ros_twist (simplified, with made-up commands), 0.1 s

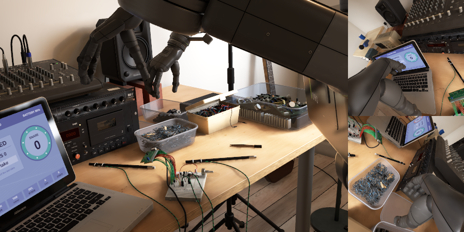R 447 -420 146, 11 -10 -99, 69 73 0, 60, tips 15 7 125, 21 81 126, 4 82 125, -12 82 121, -28 83 109. L 502 -52 285, 0 0 -100, -100 0 0, 96, tips 15 12 123, 21 -106 124, 4 -106 125, -13 -107 122, -28 -104 102. Camera 324 667 442, 9 -94 -33, -100 -7 -7

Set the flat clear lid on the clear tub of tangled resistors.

right_twist: {linear: {x: 0.013, y: -0.003, z: -0.012}, angular: {x: 0.01, y: 0.00, z: 0.07}}
right_gripper: {position: 0.052}
right_thumb: {thumb_x: 0.005, thumb_y: 0.061, thumb_z: -0.005}
right_index: {index_x: 0.000, index_y: -0.057, index_z: -0.005}
right_middle: {middle_x: 0.000, middle_y: -0.033, middle_z: 0.000}
right_ring: {ring_x: 0.000, ring_y: 0.000, ring_z: 0.000}
right_little: {little_x: 0.000, little_y: 0.000, little_z: 0.000}
left_twist: {linear: {x: 0.000, y: 0.000, z: 0.000}, angular: {x: 0.00, y: 0.00, z: 0.00}}
left_gripper: {position: 0.096}
left_thumb: {thumb_x: 0.000, thumb_y: 0.000, thumb_z: 0.000}
left_index: {index_x: 0.000, index_y: 0.000, index_z: 0.000}
left_middle: {middle_x: 0.000, middle_y: 0.000, middle_z: 0.000}
left_ring: {ring_x: 0.000, ring_y: 0.000, ring_z: 0.000}
left_little: {little_x: 0.000, little_y: 0.000, little_z: 0.000}
